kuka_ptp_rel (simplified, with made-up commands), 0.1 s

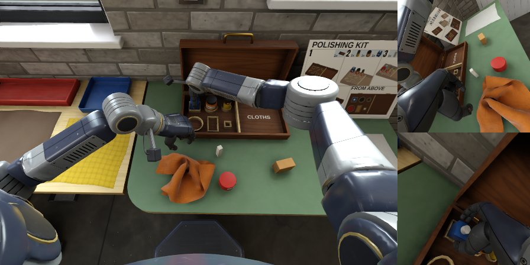R joints 1 72 -98 47 52 -53 65, 635 18 53, -9 4 -100, 100 -2 -9, 52, tips 14 13 125, 24 81 126, 6 80 126, -10 40 63, -22 39 56. L joints 54 53 -93 116 59 -66 -6, 381 53 144, 0 0 -100, -44 90 0, 20, tips 15 -23 124, 15 -71 125, 6 -44 74, -10 -41 66, -21 -39 60. Torso joints 631. Base. Head 0 59. Camera 102 1 677, 52 0 -86, 0 -100 0

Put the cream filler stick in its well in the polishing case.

R: PTP_REL {A1 0.17, A2 0.18, A3 0.09, A4 0.29, A5 0.05, A6 -0.23, A7 -0.06}
R: GRIP(52.3)
L: GRIP(19.9)
